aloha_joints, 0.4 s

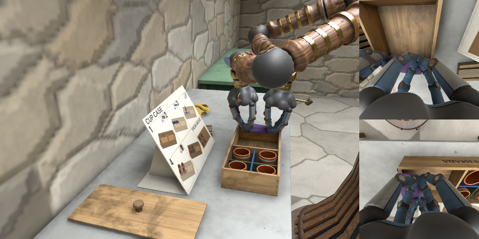R joints 8 69 -109 120 57 -89 71, 391 120 100, 13 -1 -99, 70 71 8, 0, tips 0 -10 179, 12 1 179, 2 9 182, -14 -3 180. L joints 45 70 -107 116 72 -86 -60, 507 122 101, -14 0 -99, 70 71 -10, 0, tips 0 5 180, 15 -2 181, 0 -14 181, -13 -1 179. Torso joints 428. Base. Camera 394 1338 624, 30 -88 -38, -95 -31 -3
[0.785, 1.230, -1.876, 2.030, 1.258, -1.498, -1.044, 0.00, 0.000, 0.005, 0.180, 0.015, -0.002, 0.181, 0.000, -0.014, 0.181, -0.013, -0.001, 0.179, 0.145, 1.213, -1.895, 2.086, 0.987, -1.552, 1.236, 0.00, 0.000, -0.010, 0.179, 0.012, 0.001, 0.179, 0.002, 0.009, 0.182, -0.014, -0.003, 0.180, 0.428, 0.000, 0.000, 0.000]

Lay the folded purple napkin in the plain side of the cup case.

[0.899, 1.246, -1.919, 2.033, 1.261, -1.472, -1.144, 0.00, 0.000, -0.023, 0.161, -0.024, 0.000, 0.151, 0.000, 0.027, 0.150, 0.022, 0.000, 0.152, 0.024, 1.184, -1.850, 1.962, 0.975, -1.542, 1.232, 0.00, 0.000, 0.015, 0.161, -0.024, 0.000, 0.151, 0.000, -0.032, 0.150, 0.023, 0.000, 0.152, 0.426, 0.000, 0.000, 0.000]
